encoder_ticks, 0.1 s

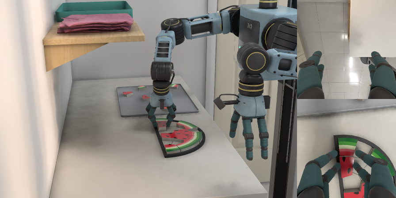R joints 83 9 -105 85 -97 91 83, 426 -38 33, -4 -30 -95, -99 10 1, 40, tips 19 -28 131, 19 28 131, -19 24 135, -19 -22 134. L joints 107 116 -100 124 -93 99 -82, 281 480 162, 0 0 -100, 0 -100 0, 112, tips 19 66 131, 19 -66 131, -19 -66 131, -19 66 131. Torso joints 633. Base. Camera 637 1388 602, -11 -94 -32, -99 12 -2
2997,2148,853,3011,946,3084,2996,40,19,-28,131,19,28,131,-19,24,135,-19,-22,134,3267,3373,913,3463,989,3174,1118,112,19,66,131,19,-66,131,-19,-66,131,-19,66,131,633,0,0,2048

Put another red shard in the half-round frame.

2997,2148,853,3009,947,3085,2994,40,19,-28,132,19,28,131,-19,22,134,-19,-21,134,3267,3373,913,3463,989,3174,1119,112,19,66,131,19,-66,131,-19,-66,131,-19,66,131,632,0,0,2048
